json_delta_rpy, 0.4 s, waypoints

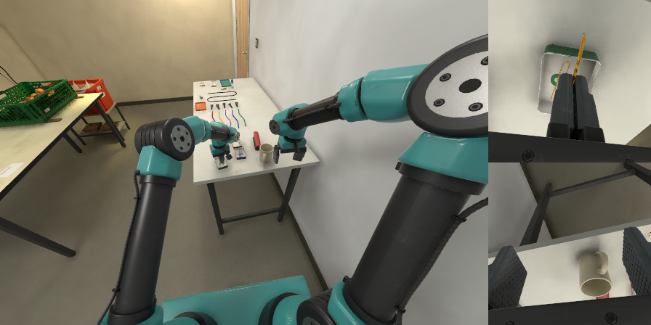R 527 -270 216, 0 0 -100, 0 100 0, 94. L 730 17 56, 0 0 -100, -25 97 0, 1. Camera 51 -12 685, 71 -10 -70, -15 -99 0

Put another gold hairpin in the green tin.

{"right": {"position": {"x": 0.1, "y": 0.0, "z": 0.0}}, "left": {"position": {"x": 21.4, "y": 5.3, "z": -9.4}, "rotation": {"roll": 0.0, "pitch": 0.0, "yaw": 0.1}, "grip": 0.00}}
